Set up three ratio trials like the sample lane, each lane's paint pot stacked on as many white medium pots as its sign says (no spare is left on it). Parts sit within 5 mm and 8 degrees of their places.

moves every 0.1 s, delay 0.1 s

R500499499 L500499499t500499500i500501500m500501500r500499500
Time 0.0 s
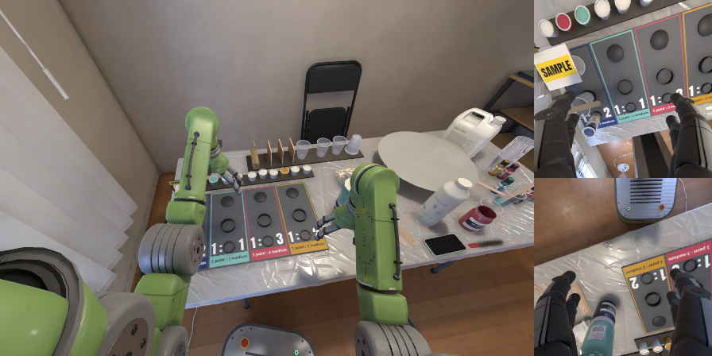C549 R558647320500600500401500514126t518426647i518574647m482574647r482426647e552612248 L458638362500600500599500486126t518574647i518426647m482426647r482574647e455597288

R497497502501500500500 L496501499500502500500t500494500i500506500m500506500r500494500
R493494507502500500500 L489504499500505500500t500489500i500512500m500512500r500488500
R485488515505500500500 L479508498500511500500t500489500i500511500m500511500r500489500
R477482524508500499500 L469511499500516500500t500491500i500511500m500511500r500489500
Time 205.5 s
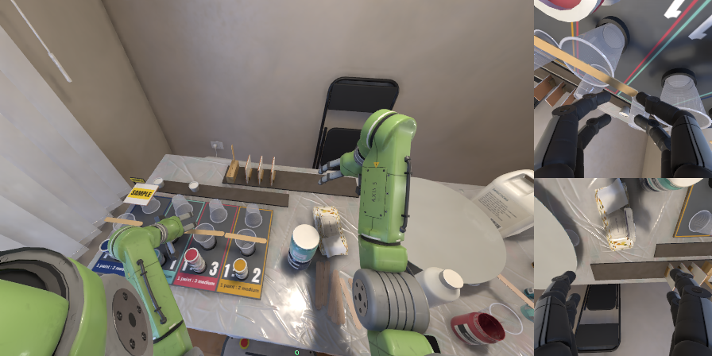C549 R560619353503594534401498514126t518426647i518574647m482574647r482426647e553604268 L426663340509577563409532474034t518525647i518475647m482475647r482525646e459639238

L498484514501500500500
L503479524501502502500
L509478534501505503500
L514482543502506505500
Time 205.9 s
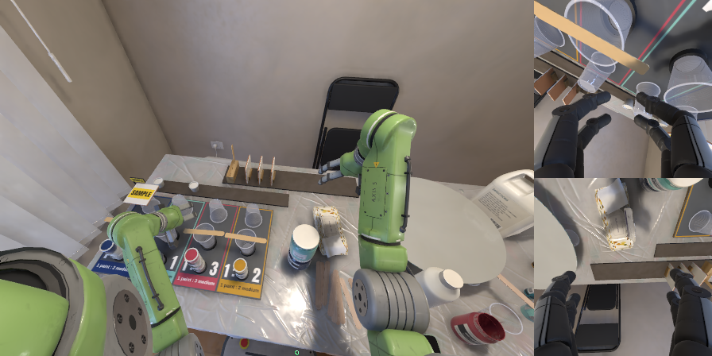C549 R560619353503594534401498514126t518426647i518574647m482574647r482426647e553604268 L426656347509576564408530476034t518525647i518475647m482475647r482525646e456639244

L518489548502506505500
L521494550502506505500
L521496550502507506500
L521497550502507506500
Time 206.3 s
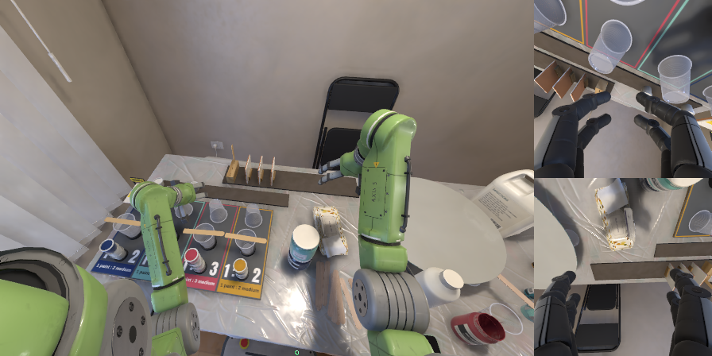C549 R560619353503594534401498514126t518426647i518574647m482574647r482426647e553604268 L435652370509576565404523487034t518525647i518475647m482475647r482525646e449637262

L521497550503507506500
L521496550503507506500
L520497550503507506500
L520496550503507506500
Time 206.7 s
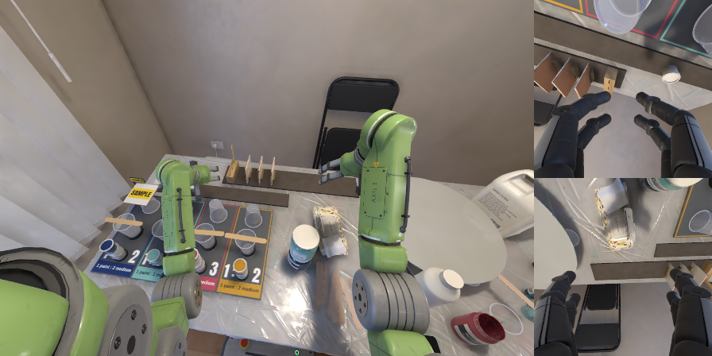C549 R560619353503594534401498514126t518426647i518574647m482574647r482426647e553604268 L443651391509575566401515497034t518525647i518475647m482475647r482525646e448634279

L521497550502507506500
L521497550502507506500
L520498550503506506500
L520500549503506506500
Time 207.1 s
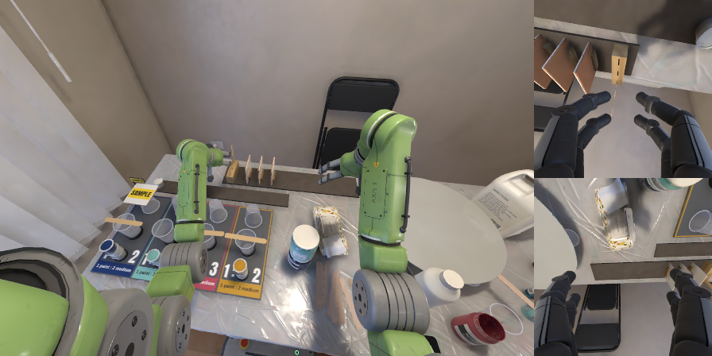C549 R560619352503594534401498514126t518426647i518574647m482574647r482426647e553604268 L452650412509574567400507507034t518525647i518475647m482475647r482525646e450626296

L518502546502505506500
L513505534502504504500
L508508520502503503500
L503507507
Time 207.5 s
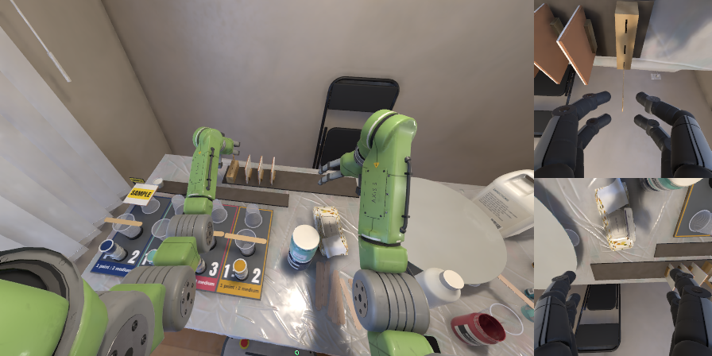C549 R560619352503594534401498514126t518426647i518574647m482574647r482426647e553604267 L458652427509573568401500513034t518525647i518475647m482475647r482525646e452618308

L500503501
hold
hold
hold
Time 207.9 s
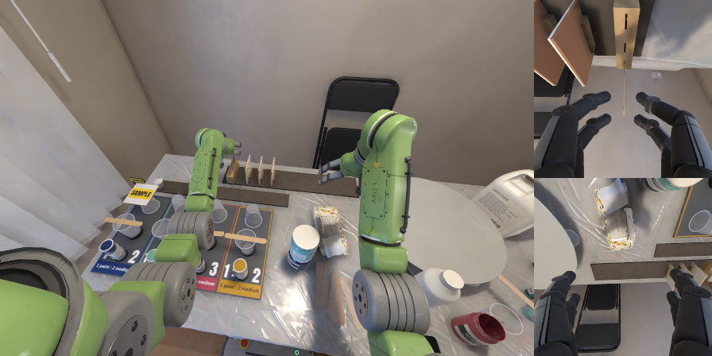C549 R560619352503594534401498514126t518426647i518574647m482574647r482426647e553604268 L458653428509573568401500513034t518525647i518475647m482475647r482525646e453618308

hold
L501505504t500495500i500505500m500506500r500496500
L501511509
L502513511t500495500i500505500m500506500r500496500
L501510509t500495500i500505500m500506500r500496500
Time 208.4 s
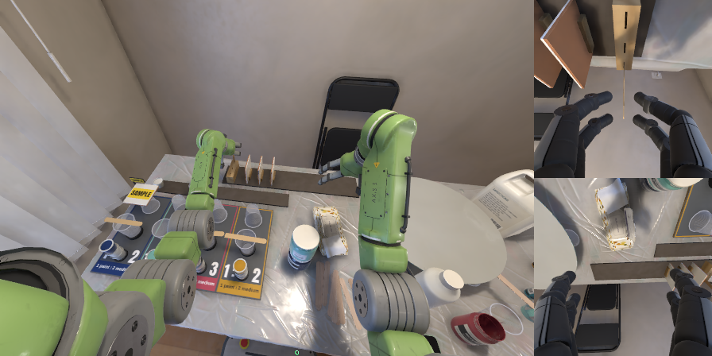C549 R560619352503594534401498514126t518426647i518574647m482574647r482426647e553604268 L458655430509573568401500513027t518521647i518478647m482479647r482522646e453617310

L501505505500500500500t500495500i500505500m500506500r500496500
Lt500495500i500505500m500506499r500496500
Lt500495500i500505500m500506499r500496500
Lt500495500i500505500m500505500r500496500
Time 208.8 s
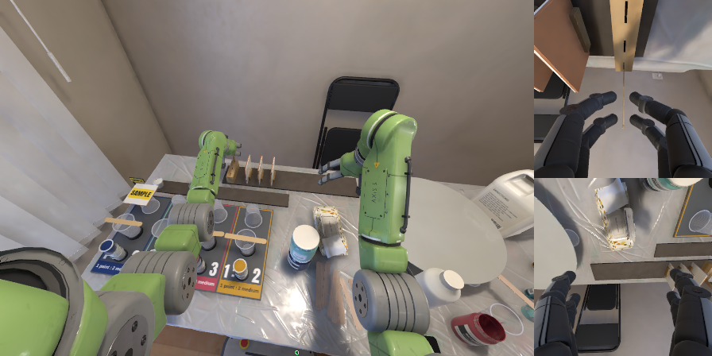C549 R560619352503594534401498514126t518426647i518574647m482574647r482426647e553604267 L458659433509573568401500513014t518515647i518485647m482487647r482517646e453615312

Lt500495500i500505500m500504500r500496500
Lt500495500i500505500m500504500r500496500
Lt500495500i500505500m500505500r500496500
Lt500495500i500505500m500505500r500496500
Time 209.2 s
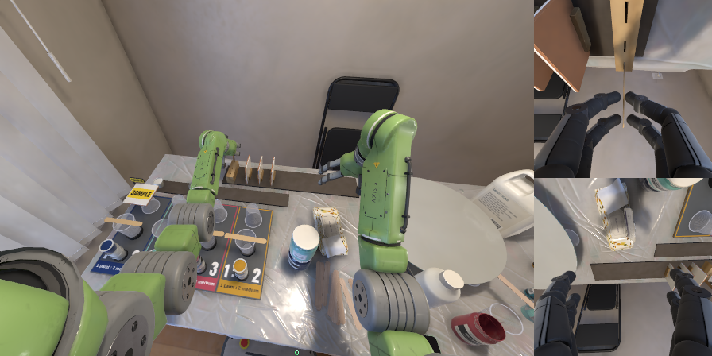C549 R560619352503594534401498514126t518426647i518574647m482574647r482426647e553604267 L458659433509573568401500513003t518509647i518490647m482491646r482513646e453615312

L500493499i500505500r500496500
L500486498r500495500
L500474498t500497498i500505497m500504498r500497498
L500468499t500496498i500506497m500506498r500496498
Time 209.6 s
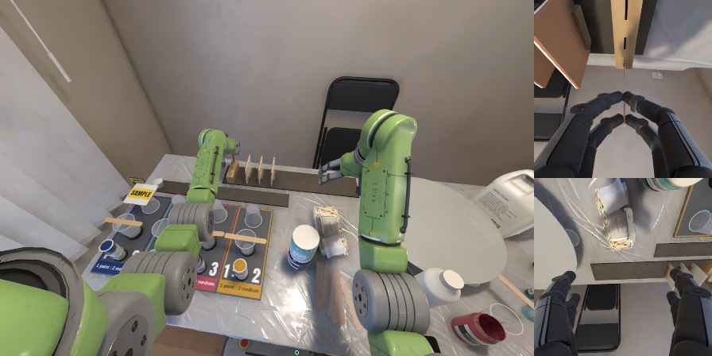C549 R560619352503594534401498514126t518426647i518574647m482574647r482426647e553604267 L458655432509573568401500513000t518506647i518493648m482494647r482509647e453614312

L500470499i500506497m500506497
L500480499
L500490499r500496498
hold
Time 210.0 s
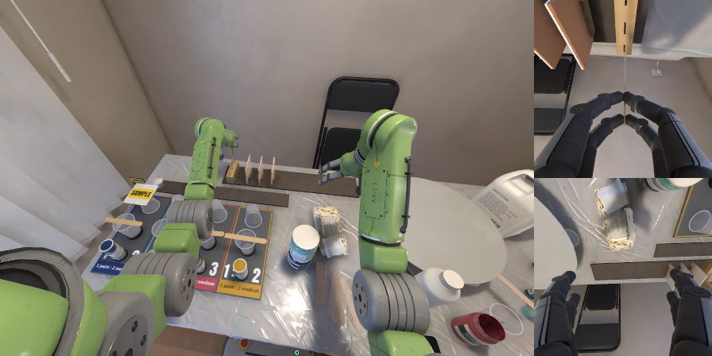C549 R560619352503594534401498514126t518426647i518574647m482574647r482426647e553604267 L458645433509573568401500513000t518506647i518493647m482496646r482510646e453612314

hold
hold
L498494495500499499500i500505497
L494489490499499497500
L485489479498497492500t500497498
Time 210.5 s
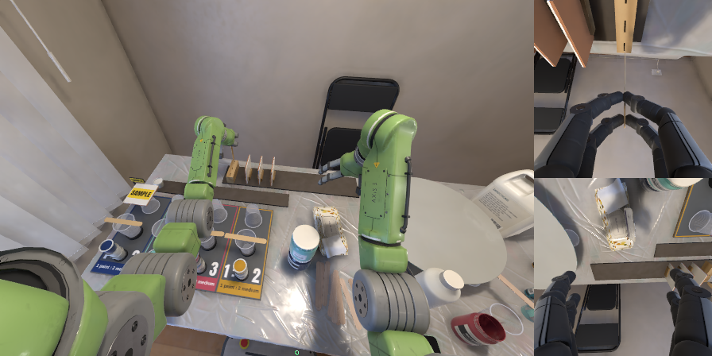C549 R560619352503594534401498514126t518426647i518574647m482574647r482426647e553603267 L458643432509573568401501513000t518506647i518493647m482496646r482510646e452612312

L476494468497495486500i500505498
L471500460495494483500
L469503458495494482500
L470505459494494482500
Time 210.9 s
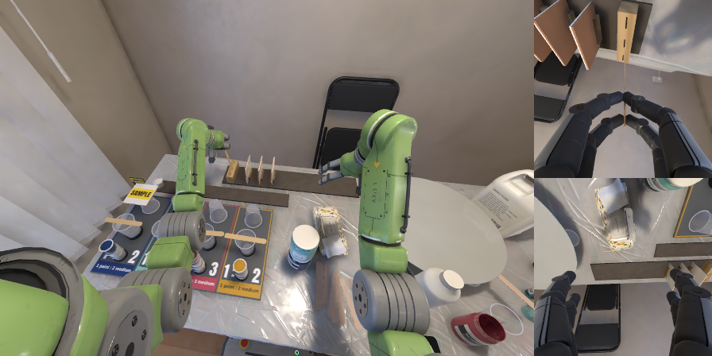C549 R560619352503594534401498514126t518426647i518574647m482574647r482426647e553603267 L448642419518574565402520505000t518506646i518493646m482496646r482510646e445619303

L471506460494494482500
L472504461493494482500
L472505461493494482500i500504498
L472505462492494482500
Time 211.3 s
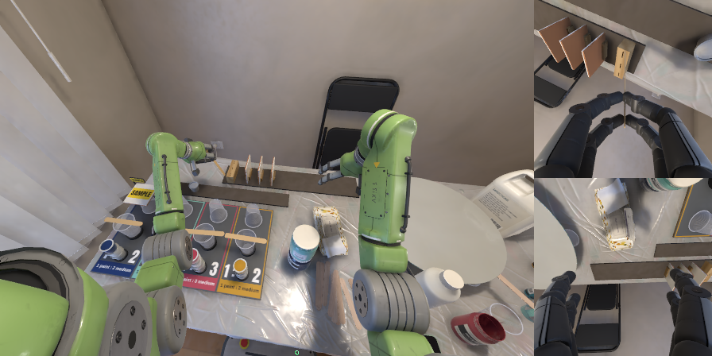C549 R560619352503594534401498514126t518426647i518574647m482574647r482426647e553603268 L437644403531573561410544494000t518506646i518493646m482496646r482510646e438623293

L473505462492494482500
L473504463491494482500
L473505463491494482500
L472505463491495483500t500498498
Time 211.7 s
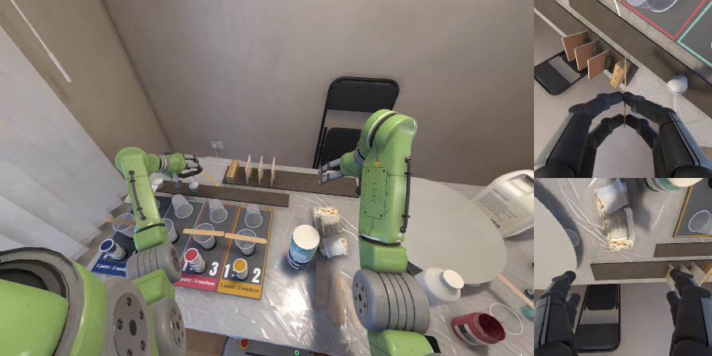C549 R560619352503594534401498514126t518426647i518574647m482574647r482426647e554604268 L428646389542570557423561482000t518505646i518493646m482496646r482510646e434624287

L473505462491495483500t500498498
L473505462490495483500t500498499
L473505462489495483500
L472505462489495483500
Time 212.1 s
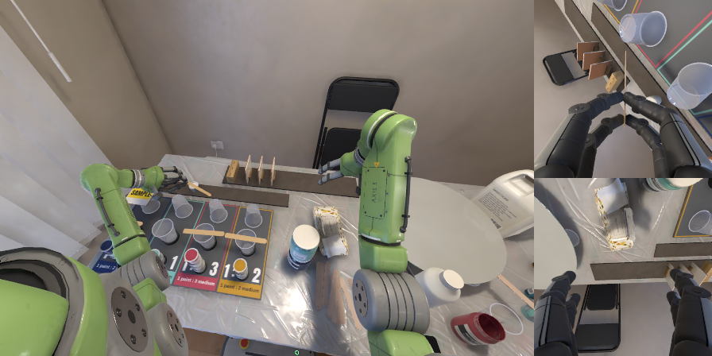C549 R560619353503594534401498514126t518426647i518574647m482574647r482426647e554604268 L415648372556565552444575466000t518506646i518493646m482496646r482510646e427623280

L472505462489495484500m500504498
L472505461489495484500
L472506460488496484500
L471508460488496484500
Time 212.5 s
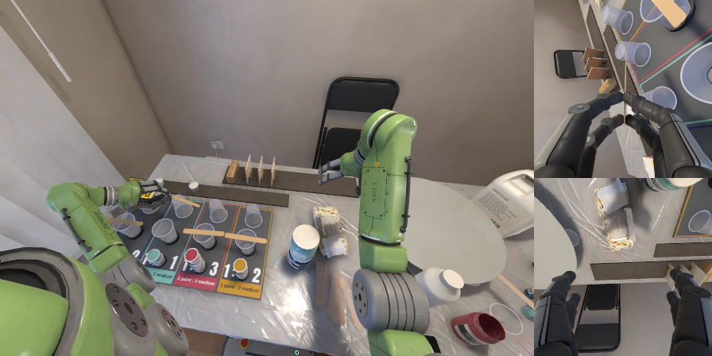C549 R561619353503594534401498514126t518426647i518574647m482574647r482426647e554604268 L406650359565559548462580453000t518506646i518493646m482496646r482510646e421621277

L472512461488496485500
L476518465489497486500
L481523472490498488500
L489522484493499492500
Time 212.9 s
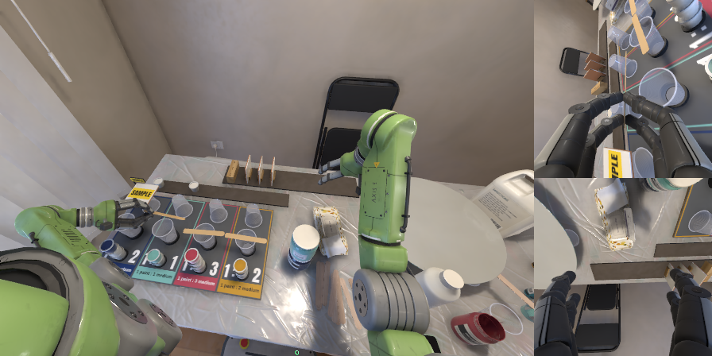C549 R561619353503594534401498514126t518426647i518574647m482574647r482426647e554604268 L394655343575551543483577439000t518506646i518493646m482496646r482510646e412615275

L496517493496499496500
L501509498
hold
hold
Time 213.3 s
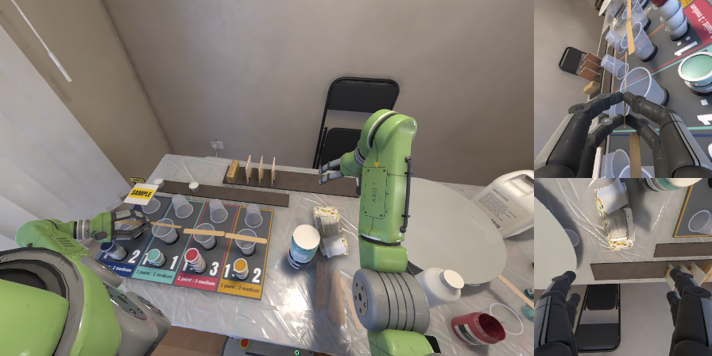C549 R561619353503594534401498514126t518426647i518574647m482574647r482426647e554604268 L392663339578547541490574433000t518506646i518493646m482496646r482510646e407615275

hold
hold
L501500498499498502500
L501501498499496503500
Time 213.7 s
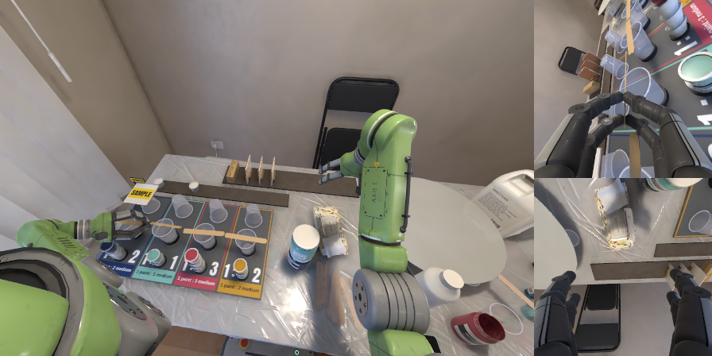C549 R561619353503594534401498514126t518426647i518574647m482574647r482426647e554604268 L392663339578548541490574433000t518506646i518493646m482496646r482510646e408615275

L502502498
L501504498501499501500
hold
hold
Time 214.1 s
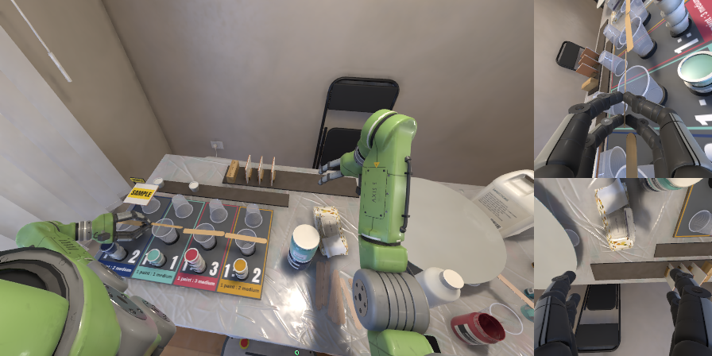C549 R561619353503594534401498514126t518426647i518574647m482574647r482426647e554604268 L392664339575550543490573433000t518506646i518493646m482496646r482510646e410618274

hold
L501499499
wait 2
L502499499
hold
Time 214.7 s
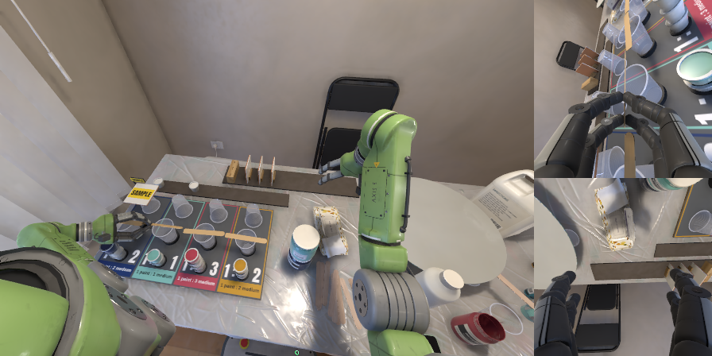C549 R561619353503594534401498514126t518426647i518574647m482574647r482426647e554604268 L392664339575550543490573433000t518506646i518493646m482496646r482510646e410618274

hold
hold
Lt500500499i500501499m500502499r500497499
Lt500508500i500493500m500493500r500505500
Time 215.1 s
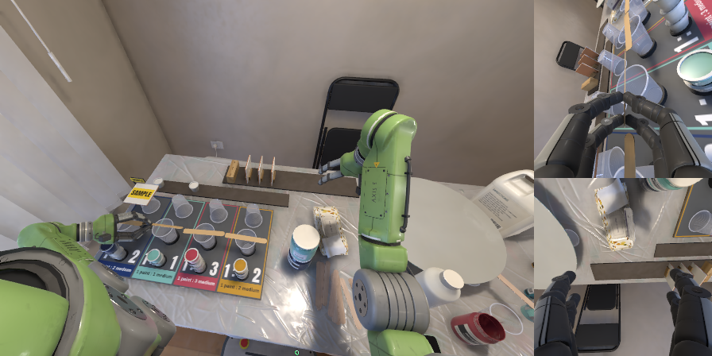C549 R561619353503594534401498514126t518426647i518574647m482574647r482426647e554604268 L392664339575550543490573433000t518506646i518493646m482495646r482510646e410618274

Lt500517501i500483501m500483501r500512501
Lt500518501i500481501m500481501r500514501
Li500487500m500486500
Li500494500
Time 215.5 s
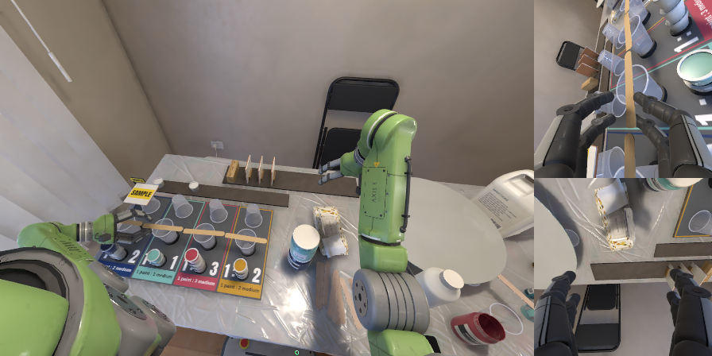C549 R561619353503594534401498514126t518426647i518574647m482574647r482426647e554604268 L392664339575550543490573433032t518523646i518476647m482478647r482523647e410618274

L501499499
Li500500501
L500498495
L499496486i500501500
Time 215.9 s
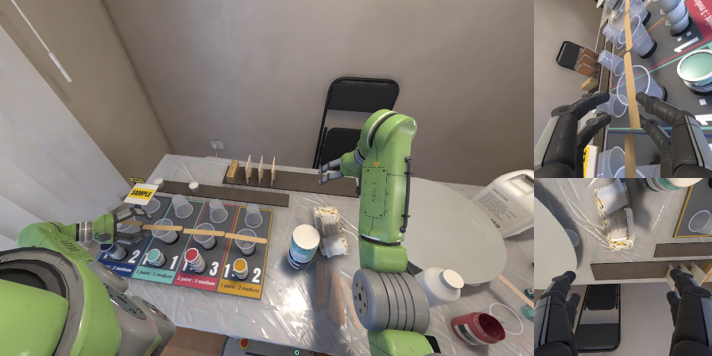C549 R561619353503594534401498514126t518426647i518574647m482574647r482426647e554604268 L392664338575550543490573433035t518525646i518474647m482475646r482524647e410617273

L499493481499500501500t500501501
L499489482499499502500
L501484489496498505500t500499500
L505479497492497509500
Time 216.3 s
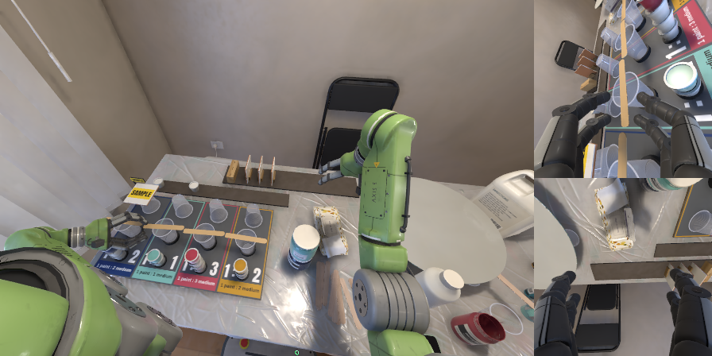C549 R561619353503594534401498514126t518426647i518574647m482574647r482426647e554604268 L391661333573552543489572432035t518526647i518475647m482475646r482524647e412616270

L511478506490496512500
Re500501501 L516483513489495514500e526494500
L520488517489494514500
L520492518489494515500
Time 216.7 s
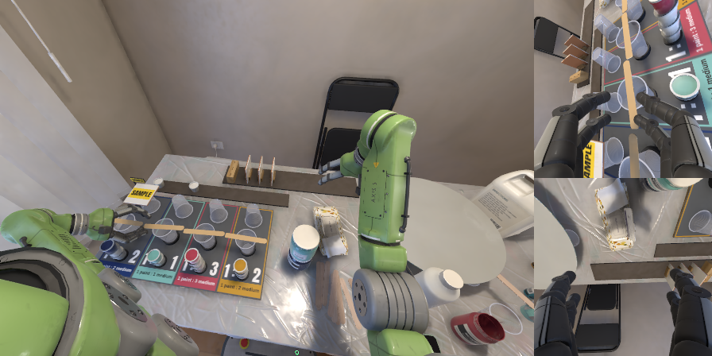C549 R561619353503594534401498514126t518426647i518574647m482574647r482426647e554604268 L396655337557572538482557420035t518525647i518475647m482475646r482524647e423614269

L520495518489493515500
L519495518490493515500
L519496518491493515500
L519498518491493516500
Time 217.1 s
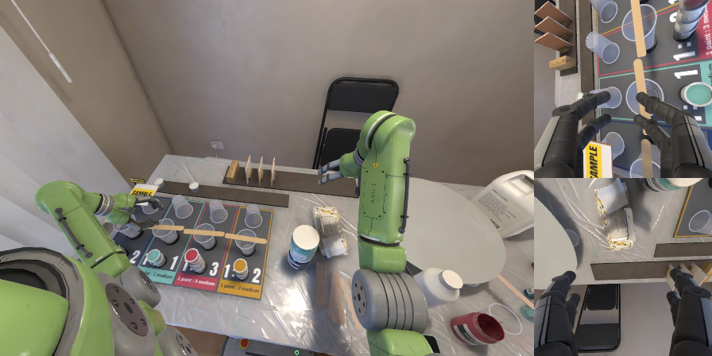C549 R560619353503594534401498514126t518426647i518574647m482574647r482426647e554604268 L402654343539586531480541411035t518525647i518475647m482475646r482524647e430615270

L520499519491492516500
L520499519491492516500
L520499519492492516500
L520499519493491516500
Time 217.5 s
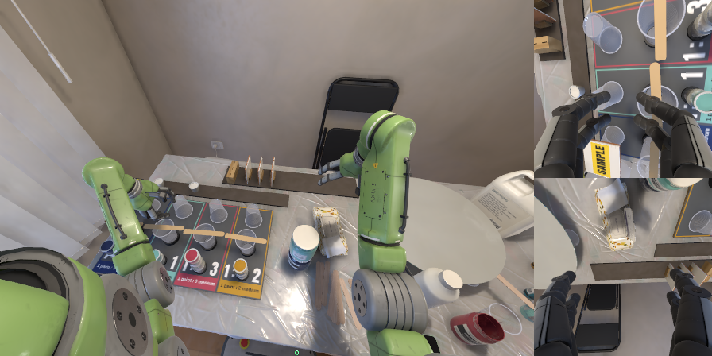C549 R560619353503594534401498514126t518426647i518574647m482574647r482426647e553604268 L409654351515596522482525405035t518525647i518475647m482475646r482524647e437616273

L520501519493491517500
L520502520494492517500
L518504517495493515500
L513505511497495510500
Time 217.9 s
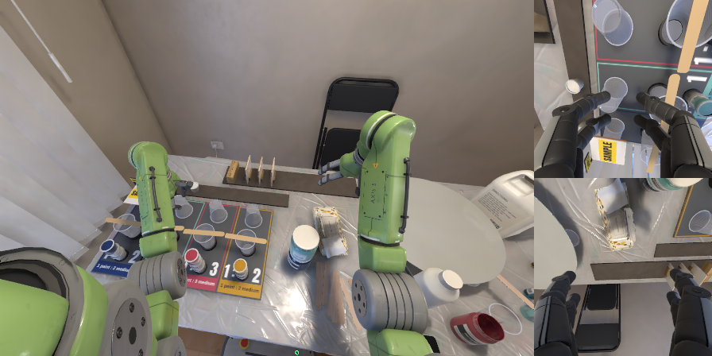C549 R560619353503594534401498514126t518426647i518574647m482574647r482426647e553604268 L417655360487598512491511401035t518525647i518475647m482475646r482524647e444616281

L507504505498497506500
L502502501
hold
L500499499
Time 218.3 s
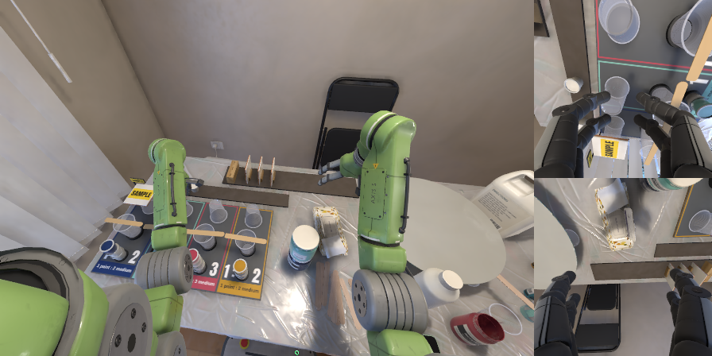C549 R560619352503594534401498514126t518426647i518574647m482574647r482426647e553604268 L419656362482598509493508401035t518525647i518475647m482475646r482524647e446616283

hold
B503499496
B512495487
B524490473
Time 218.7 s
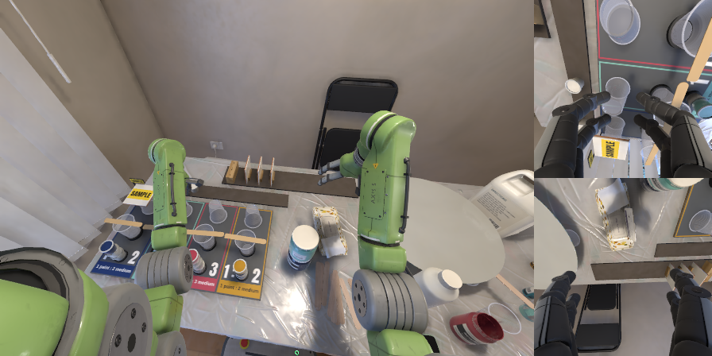C549 R561619353503594534401499514126t518426647i518574647m482574647r482426647e554605269 L419656362482598510493509401035t518525647i518475647m482475646r482524647e447616284

B535485459
B544481449
B549479443
B550478442
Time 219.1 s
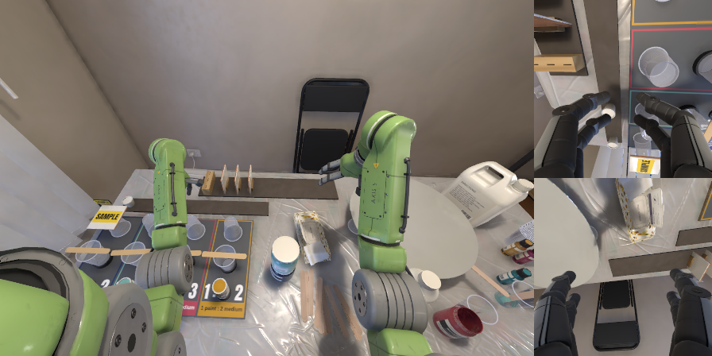C549 R561619353503594534401498514126t518426647i518574647m482574647r482426647e554605268 L420656362482598510493508401035t518525647i518475647m482475646r482524647e446616283

L500499498 B546480445
B540483453
B530487464
B518492478
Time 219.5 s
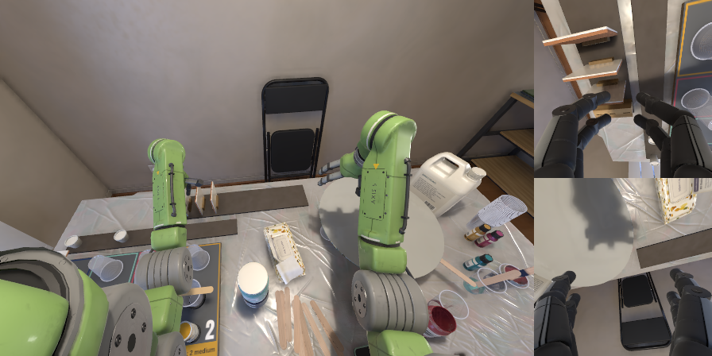C549 R560620352503594534401498514126t518426647i518574647m482574647r482426647e551604265 L418656361482598509493508401035t518525647i518475647m482475646r482524647e443616279

hold
hold
hold
hold
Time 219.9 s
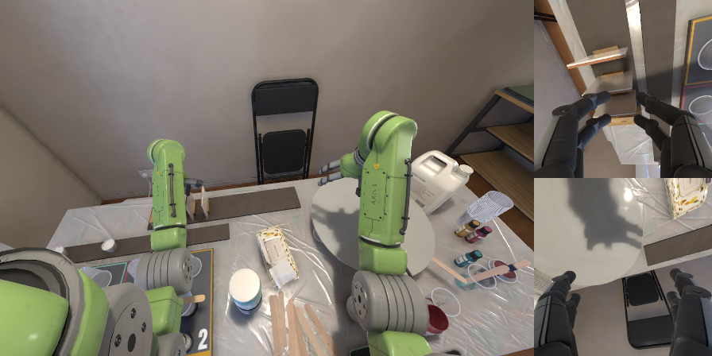C549 R560619352503594534401498514126t518426647i518574647m482574647r482426647e553604267 L419656361482598510493508401035t518525647i518475647m482475646r482524647e445616282

hold
hold
hold
hold
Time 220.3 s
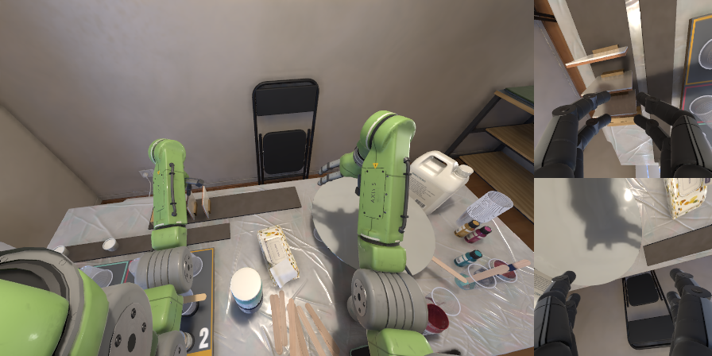C549 R560620352503594534401498514126t518426647i518574647m482574647r482426647e553604268 L419657362482598509493508401035t518525647i518475647m482475646r482524647e445616282

hold
hold
L505498502499499503500t500501500i500499500m500498500r500502500
L513498507498497506500t500507500i500493500m500493500r500508500
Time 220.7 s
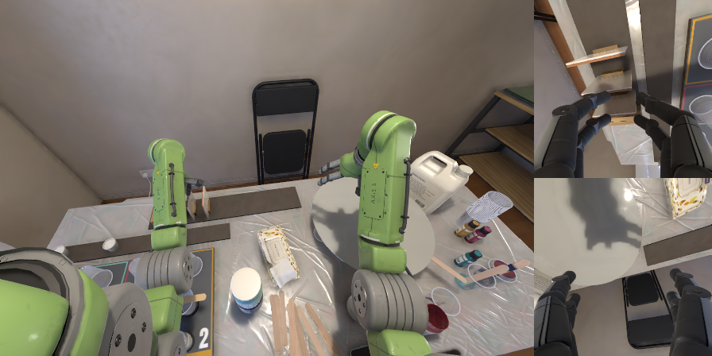C549 R561619353503594534401498514126t518426647i518574647m482574647r482426647e554604268 L420656362481598509493508401035t518526647i518475647m482475646r482525647e446616284

L522498512497495510500t500512500i500488500m500488500r500513500
L528499515496493514500t500516500i500484500m500484500r500516500
L531499517496493517500t500517500i500482500m500482500r500518500
L530502516497493518500t500517500i500482500m500482500r500518500
